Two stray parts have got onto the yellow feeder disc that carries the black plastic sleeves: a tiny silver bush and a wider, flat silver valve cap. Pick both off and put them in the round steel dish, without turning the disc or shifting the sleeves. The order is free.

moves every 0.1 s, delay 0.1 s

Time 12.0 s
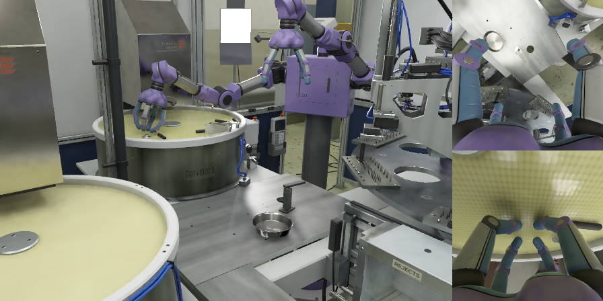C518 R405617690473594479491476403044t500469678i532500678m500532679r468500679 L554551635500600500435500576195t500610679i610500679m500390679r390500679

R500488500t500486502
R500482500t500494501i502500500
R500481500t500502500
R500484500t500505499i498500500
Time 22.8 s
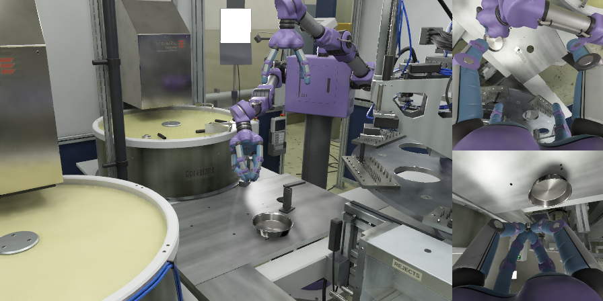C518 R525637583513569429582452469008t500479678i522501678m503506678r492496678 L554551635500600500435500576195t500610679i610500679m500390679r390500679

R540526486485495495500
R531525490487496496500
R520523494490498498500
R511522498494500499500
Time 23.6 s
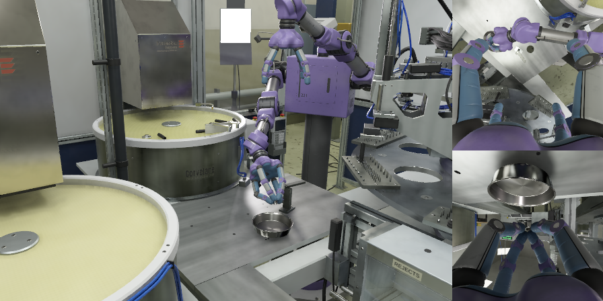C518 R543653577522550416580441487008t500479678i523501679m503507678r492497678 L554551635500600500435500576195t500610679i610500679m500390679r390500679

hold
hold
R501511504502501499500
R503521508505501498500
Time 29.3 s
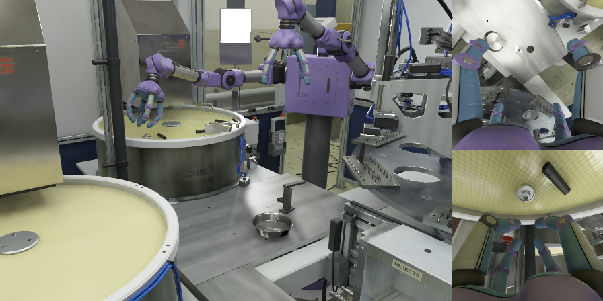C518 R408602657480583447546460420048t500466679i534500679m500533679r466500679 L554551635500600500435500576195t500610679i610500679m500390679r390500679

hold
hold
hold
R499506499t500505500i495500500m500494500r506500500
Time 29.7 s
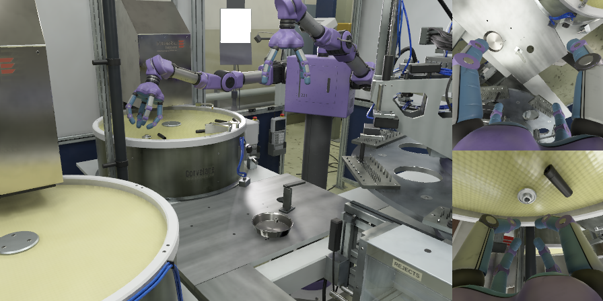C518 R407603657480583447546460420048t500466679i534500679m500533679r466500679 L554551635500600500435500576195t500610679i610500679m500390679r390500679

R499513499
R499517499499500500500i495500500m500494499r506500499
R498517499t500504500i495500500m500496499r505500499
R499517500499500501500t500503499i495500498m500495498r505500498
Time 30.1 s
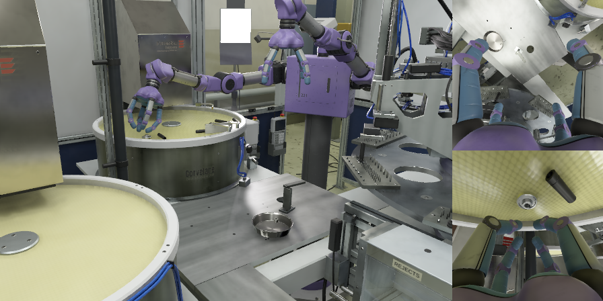C518 R407609657480582447546460421036t500472679i529500679m500527679r472500679 L554551635500600500435500576195t500610679i610500679m500390679r390500679

R500516500t500503500i497500500m500498500r502500500
R500513500t500502499i496500498m500496498r504500498
R500508500t500499501i501500501m500501501r499500501
R500505500t500500501i500500501
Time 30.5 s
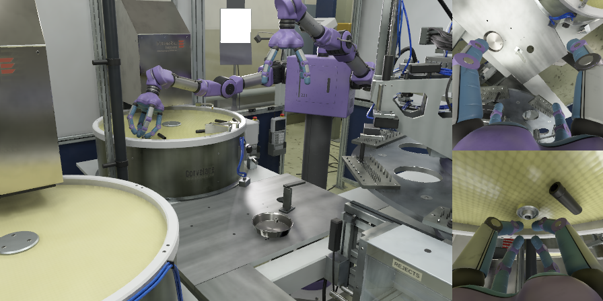C518 R407615657480582446546460421030t500475678i525500678m500524678r476500678 L554551635500600500435500576195t500610679i610500679m500390679r390500679

R500504500t500500501i501500501
hold
R500501500
hold
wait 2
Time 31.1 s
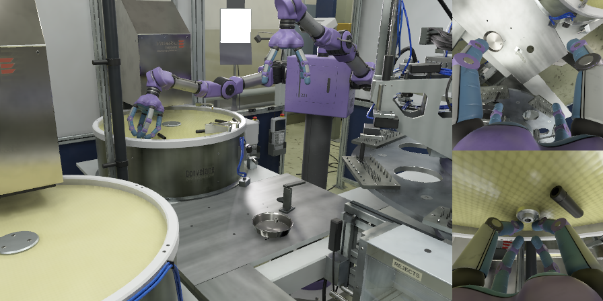C518 R407616657480582446546460421032t500474679i526500679m500525679r474500679 L554551635500600500435500576195t500610679i610500679m500390679r390500679

R502500503501500499500
R502500507503501499500
R501500511505502498500
R500500513506503497500
R499500516507504497500
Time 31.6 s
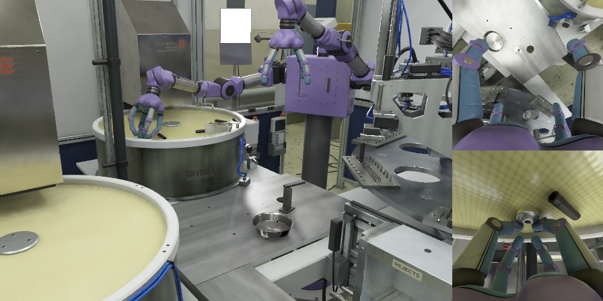C518 R407616660480585451544463418032t500474679i526500679m500526679r474500679 L554551635500600500435500576195t500610679i610500679m500390679r390500679

R499501519508504497500
R499500520508504497500
R499500519508505496500
R500501519508505496500
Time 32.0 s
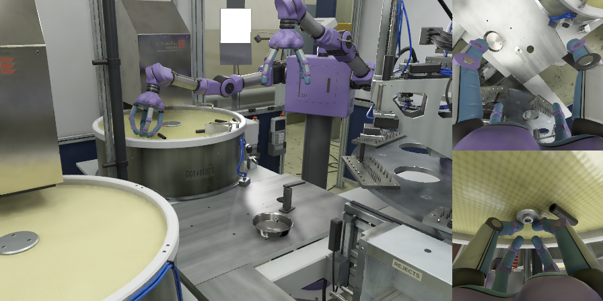C518 R407616668482590461537470412032t500475679i526500679m500526679r474500679 L554551635500600500435500576195t500610679i610500679m500390679r390500679

R501501520507505496500
R501501520507505496500
R502501519507505496500
R505500519506505497500
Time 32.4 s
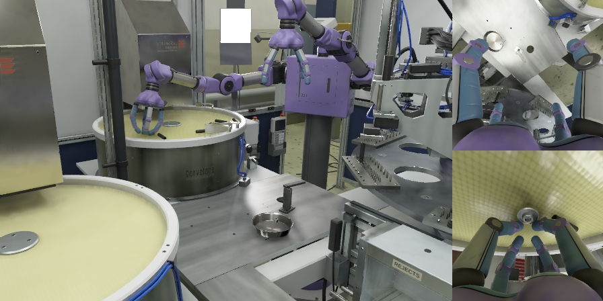C518 R407617677484595472529477407032t500475679i526500679m500526679r474500679 L554551635500600500435500576195t500610679i610500679m500390679r390500679

R506501519505505498500
R506501520504504498500
R507501519504504497500
R507501516503504497500
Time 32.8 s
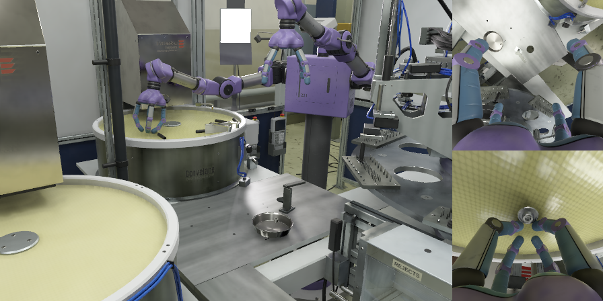C518 R409617685485597479521482404031t500475679i525500679m500526679r474500679 L554551635500600500435500576195t500610679i610500679m500390679r390500679

R506501513503504498500
R505501511
R504500507501502498500
R501497503
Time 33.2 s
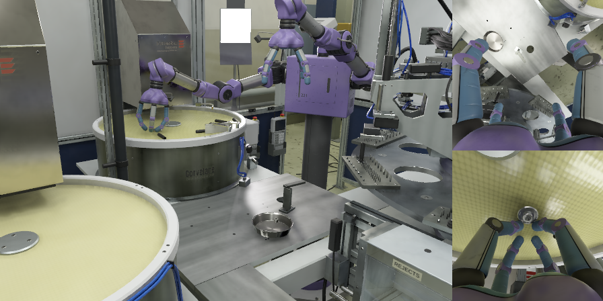C518 R412617691486598483516485402031t500475679i525500679m500526679r474500679 L554551635500600500435500576195t500610679i610500679m500390679r390500679

R499492499
R500486499
R502481502
R507483509502499499500
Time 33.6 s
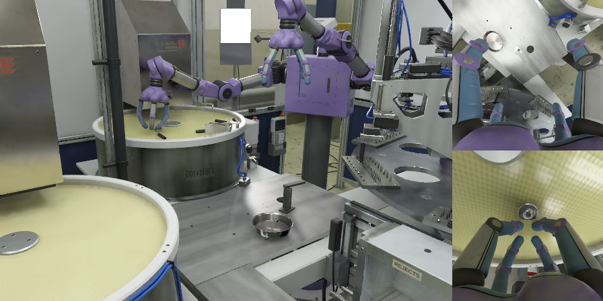C518 R412613691488598483515485402031t500475679i525500679m500526679r474500679 L554551635500600500435500576195t500610679i610500679m500390679r390500679

R511486515504498498500
R513488517504497497500
R512489516504498497500
R507494511
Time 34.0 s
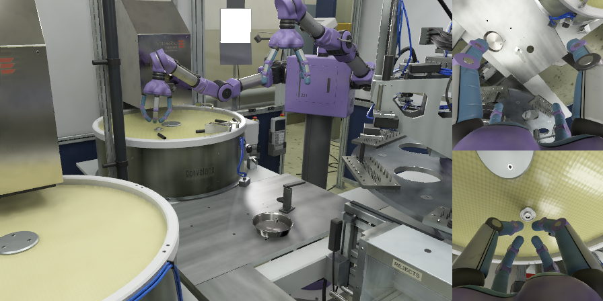C518 R417607697490599487518489402031t500475679i525500679m500526679r474500679 L554551635500600500435500576195t500610679i610500679m500390679r390500679

hold
hold
R500500500
hold
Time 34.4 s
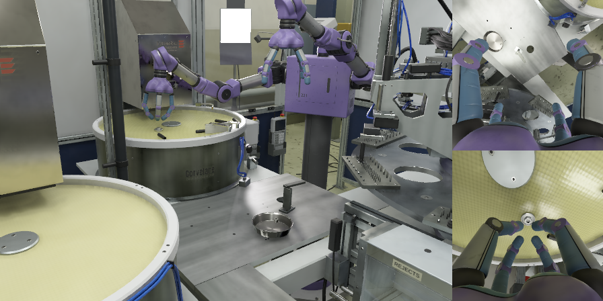C518 R418606699491599488518490402031t500475679i525500679m500526679r474500679 L554551635500600500435500576195t500610679i610500679m500390679r390500679

R500503500502499498500t500492500i508500500m500508500r492500500
R500510500504499497500
R500515499507500496500
R499519499508500495500
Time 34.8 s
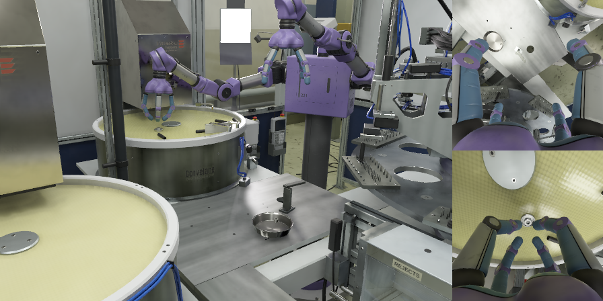C518 R418609699495600492518493402044t500468679i532500679m500532679r468500679 L554551635500600500435500576195t500610679i610500679m500390679r390500679

R500518499506500495500
R500517500503500498500
R500513500
R500511500
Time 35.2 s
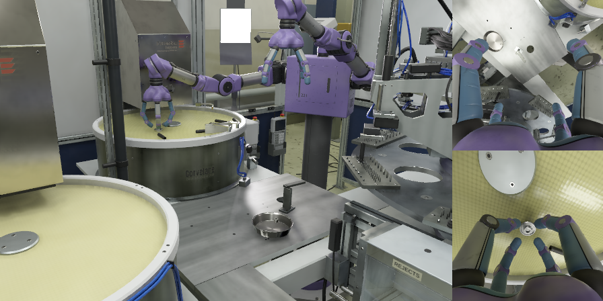C518 R418616699500600500518500402047t500467679i533500679m500533679r466500679 L554551635500600500435500576195t500610679i610500679m500390679r390500679

R499507499
R499505500
hold
R500501500
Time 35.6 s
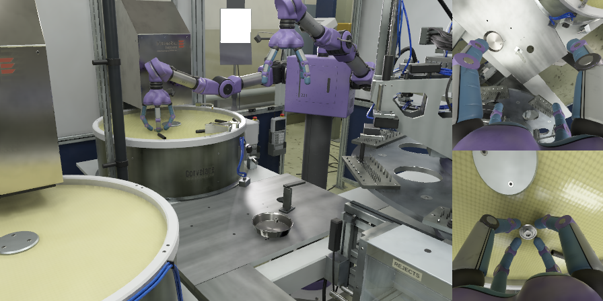C518 R418619699500600500518500402047t500467679i533500679m500533679r466500679 L554551635500600500435500576195t500610679i610500679m500390679r390500679

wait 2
Rt500505500i495500500m500495500r505500500
hold
Rt500505500i495500500m500495500r505500500
Rt500505500i495500500m500494500r506500500
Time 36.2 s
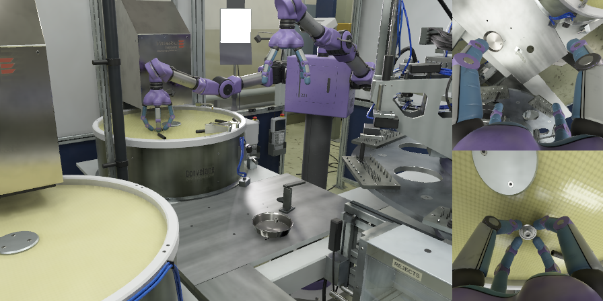C518 R418619699500600500518500402039t500471680i529500679m500530680r471500680 L554551635500600500435500576195t500610679i610500679m500390679r390500679

Rt500501499i499500499m500498499r502500499
Rt500506496i491500495m500490495r509500495
Rt500512494i483500491m500482491r517500491
Rt500516492i478500488m500478488r522500488
R500498500i479500489
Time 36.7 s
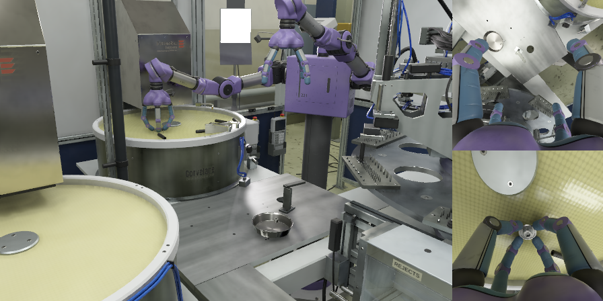C518 R418619699500600500518500402036t500473678i528500678m500528679r473500678 L554551635500600500435500576195t500610679i610500679m500390679r390500679

R500496500
R500494500t500510495i485500493m500484492r514501493
R500489500i483501492r516501492
R501483501i483501491m500485492
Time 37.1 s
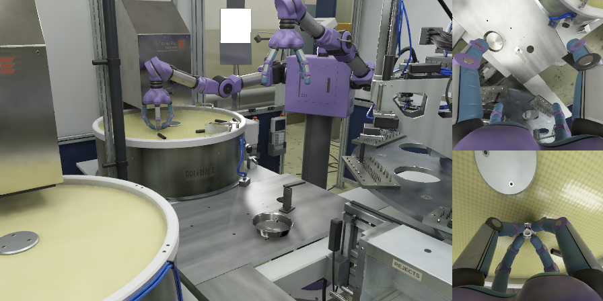C518 R418616699500600500518500402024t500478676i524499677m500522676r477499676 L554551635500600500435500576195t500610679i610500679m500390679r390500679

R502479502t500508496
R502480503r516501491
R502482503
R501488502
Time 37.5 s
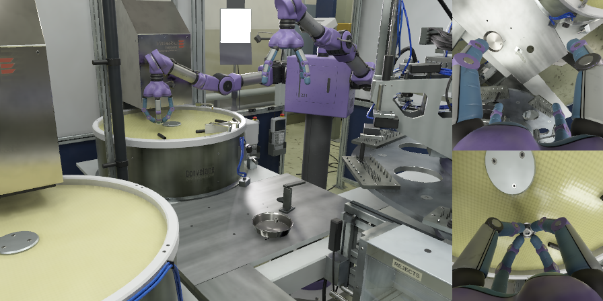C518 R419608700500600500518500402024t500478676i524499677m501522676r477499676 L554551635500600500435500576195t500610679i610500679m500390679r390500679

R500494501t500509495
hold
hold
R502492496500501500500
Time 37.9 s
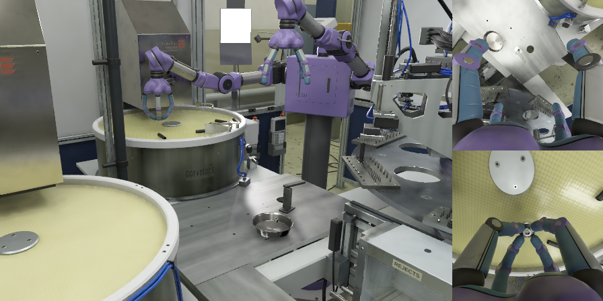C518 R419606700500600500518500402025t500478676i524499677m501522676r477499676 L554551635500600500435500576195t500610679i610500679m500390679r390500679

R504484491498502501500
R508480480495504503500
R511483470493507504500
R516485460491509505500
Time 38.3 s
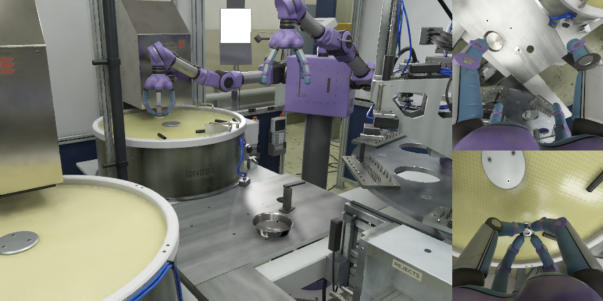C518 R421599692496600494512494401025t500478676i524499677m501522676r477499676 L554551635500600500435500576195t500610679i610500679m500390679r390500679

R521487454490509505500
R524490452489509505500
R526492452489508504500
R528494452489508504500
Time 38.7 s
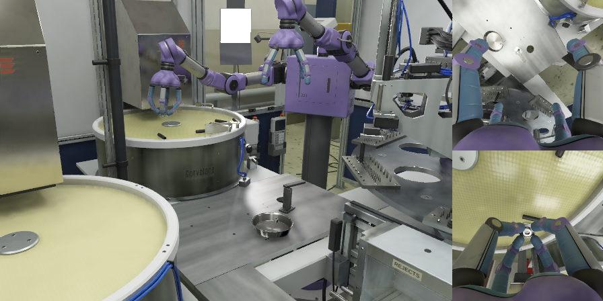C518 R431595672488597480500480402025t500478676i524499677m501522676r477499676 L554551635500600500435500576195t500610679i610500679m500390679r390500679

R530495453490508503500
R532497454490507502500
R532499456491507501500
R533503457492507500500
